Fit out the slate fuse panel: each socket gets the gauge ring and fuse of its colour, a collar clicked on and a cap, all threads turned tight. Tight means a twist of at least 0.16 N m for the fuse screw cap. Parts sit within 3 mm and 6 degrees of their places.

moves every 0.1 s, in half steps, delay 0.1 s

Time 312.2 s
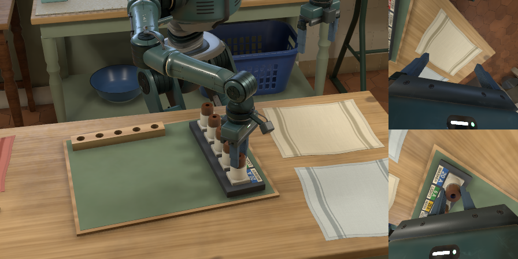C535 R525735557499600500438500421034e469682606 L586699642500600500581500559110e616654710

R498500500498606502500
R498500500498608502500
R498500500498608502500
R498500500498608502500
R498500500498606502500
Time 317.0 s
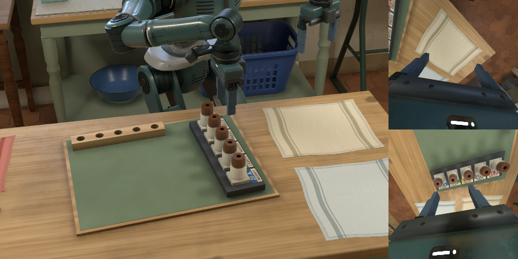C535 R517703573500600500473500596070e454670607 L586699642500600500581500559110e616654710

done
